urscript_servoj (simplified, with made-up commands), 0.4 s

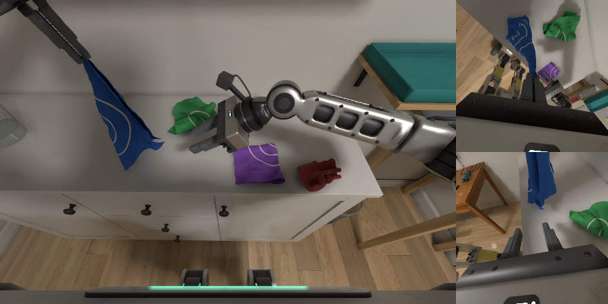R joints 60 33 -76 107 91 -42 -31, 390 72 950, -1 84 -54, 100 0 -1, 43. L joints 132 58 -116 98 126 -87 75, 424 245 1130, 0 -30 -95, 60 -76 24, 2. Torso joints 423. Base. Head 0 54. Camera 113 0 1286, 58 0 -81, 0 -100 0
right: servoj([1.0462, 0.5753, -1.3262, 1.8746, 1.5871, -0.7292, -0.5325])
right: rq_move(156)
left: servoj([2.2961, 1.0088, -2.0229, 1.7155, 2.2030, -1.5114, 1.3018])
left: rq_move(251)
set_torso([0.423])
set_base([0.000, 0.000, 0.0000])
set_head([0.0001, 0.9484])

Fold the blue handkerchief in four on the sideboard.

right: servoj([1.0271, 0.5049, -1.2702, 1.7115, 1.8130, -0.8677, -0.8565])
right: rq_move(163)
left: servoj([2.2941, 1.0109, -2.0145, 1.7159, 2.1999, -1.5149, 1.0750])
left: rq_move(254)
set_torso([0.422])
